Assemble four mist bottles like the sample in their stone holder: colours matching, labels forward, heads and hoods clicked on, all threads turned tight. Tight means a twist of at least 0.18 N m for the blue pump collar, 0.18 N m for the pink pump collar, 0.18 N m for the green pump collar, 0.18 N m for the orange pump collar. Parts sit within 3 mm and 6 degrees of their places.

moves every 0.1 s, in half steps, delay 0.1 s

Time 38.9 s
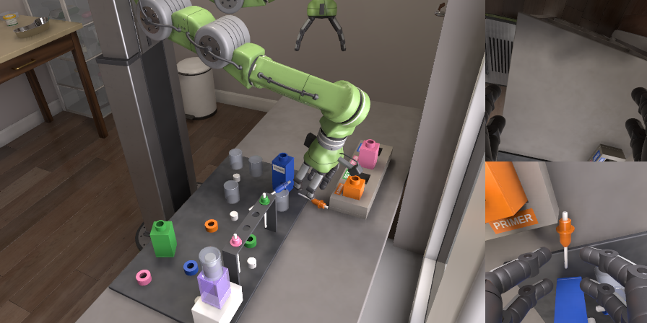C536 R533655438480596518434500425027t519478647i518522646m482522646r482478647e485575471 L557621574497599483598500483126t518574647i518426647m482426647r482574647e486582594

hold
R500510500
R501524502499502498500
R499532503
R498532501t500503500i500498500m500498500r500503500
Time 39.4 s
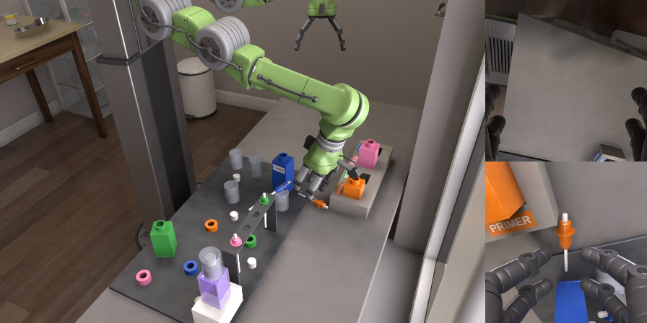C536 R533658439481597517433500425027t519478647i518522646m482522646r482478647e485576471 L557621574497599483598500483126t518574647i518426647m482426647r482574647e486582594

R498526501t500505500i500496500m500495500r500505500
R498520501t500505500i500496500
R498510501t500505500i500496500m500495500r500505500
R498502501t500505500i500496500m500495500r500505500
Rt500505500i500496500m500495500r500505500
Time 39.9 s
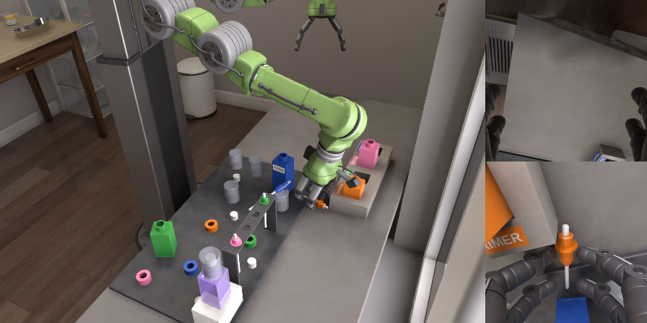C536 R533664439481597517433500426018t519484647i518518646m482518646r482483647e486578470 L557621574497599483598500483126t518574647i518426647m482426647r482574647e486582594

Rt500505500i500496500m500495500r500505500
Rt500503500i500498500m500495500r500505500
Rt499500500i500501500m500495500r500505500
Rm500495500r500505500
Rt500500499m500495500r500505500
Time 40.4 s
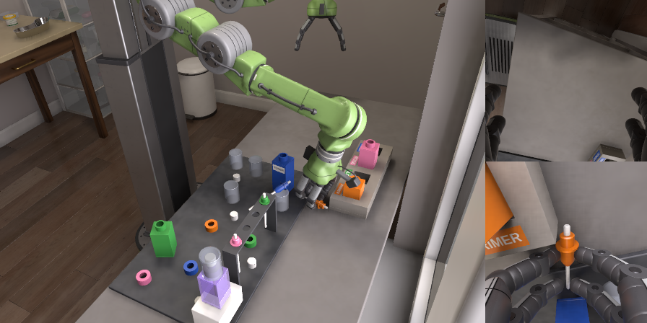C536 R533664439481597517433500426012t519488647i518516647m482510647r482490647e485578470 L557621574497599483598500483126t518574647i518426647m482426647r482574647e486582594

Ri500499500m500495500r500505500
Rt500506498i500492497m500494497r500506497
Rt500511496i500484494m500487493r500513493
Rt500515493i500479491m500482489r500518489
hold
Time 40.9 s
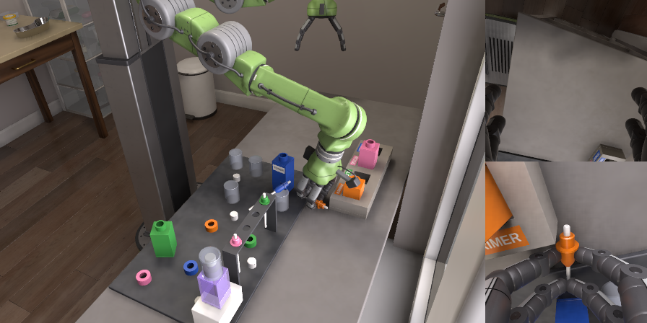C536 R533665439481597517433500426009t518489646i518515646m482506646r482494646e485578470 L557621574497599483598500483126t518574647i518426647m482426647r482574647e486582594

Rt500514494m500483491
hold
hold
R496476500500502500500
R494450496500506500500e490482503 Le502502499
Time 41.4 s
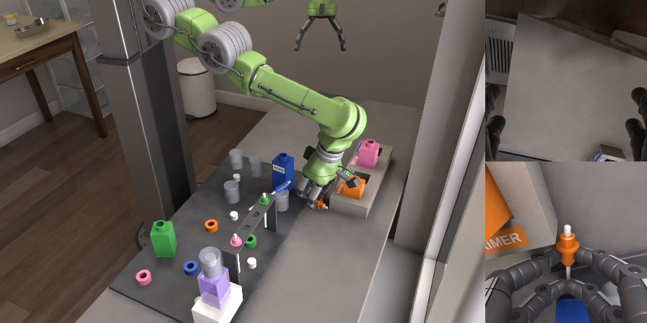C536 R533665439481597517433500426008t518490646i518514646m482505645r482495645e485578470 L557621574497599483598500483126t518574647i518426647m482426647r482574647e486582594

R485428488499512498500
R471418479499516498500
R450406469499524498500
R432398461497534499500
R409408459497540499500
